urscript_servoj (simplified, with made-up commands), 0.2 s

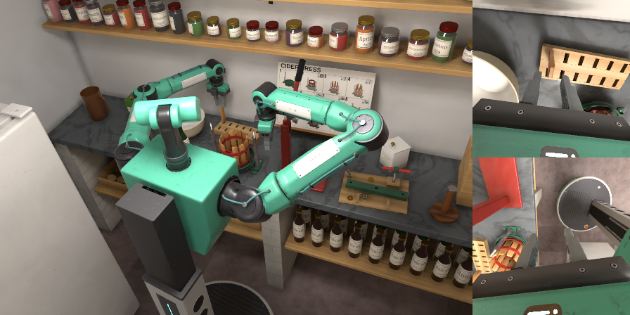R joints 132 43 -102 128 -55 86 -27, 381 -144 360, -1 0 -100, -95 -31 1, 42. L joints 90 36 -93 59 92 -87 24, 760 336 155, 0 -1 -100, 1 -100 1, 31. Torso joints 705. Base. Camera -611 -712 1341, 60 44 -67, 50 -86 -11
right: servoj([2.3000, 0.7444, -1.7778, 2.2389, -0.9665, 1.4953, -0.4719])
right: rq_move(159)
left: servoj([1.5705, 0.6198, -1.6254, 1.0304, 1.6011, -1.5135, 0.4226])
left: rq_move(184)
set_torso([0.705])
set_base([0.000, 0.000, 0.0000])

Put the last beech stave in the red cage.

left: servoj([1.5690, 0.6171, -1.6286, 1.0270, 1.5862, -1.5023, 0.4233])
set_base([0.000, 0.000, 0.0001])
